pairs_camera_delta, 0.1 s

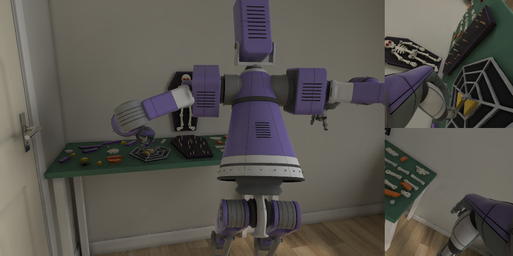R 653 -13 1318, -1 97 25, -14 -25 96, 72, tips 15 -12 123, 15 106 124, 6 44 74, -10 40 66. L -238 87 1325, -20 70 69, -71 38 -59, 11, tips 15 -28 125, 16 -66 126, 6 -42 72, -10 -40 66. Base. Camera 469, 1 -97 -25

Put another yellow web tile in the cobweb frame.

R: position x=+0 y=+0 z=+0 grip=-1 thumb thumb_x=+0 thumb_y=+0 thumb_z=+0 index index_x=+0 index_y=+0 index_z=+0 middle middle_x=+0 middle_y=+0 middle_z=+0 ring ring_x=+0 ring_y=+0 ring_z=+0 | L: position x=-4 y=-1 z=-1 rotation rx=-0.4 ry=-0.9 rz=-0.5 grip=+2 thumb thumb_x=+0 thumb_y=+2 thumb_z=+0 index index_x=-1 index_y=-1 index_z=+0 middle middle_x=+0 middle_y=-1 middle_z=+2 ring ring_x=+0 ring_y=+0 ring_z=+0 | base forward=+0 left=+0 turn_left=+0.0
